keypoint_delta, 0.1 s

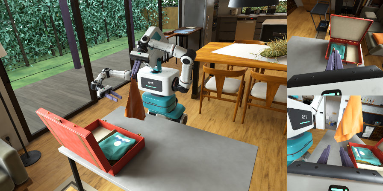R -248 689 1350, 80 26 -54, -56 0 -83, 40. L -97 438 1158, -36 71 -61, -92 -16 36, 2. Base. Camera 1672, -3 45 89, 100 7 0

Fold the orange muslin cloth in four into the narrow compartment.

R500500500 L506506497478486501484485491 B500500500
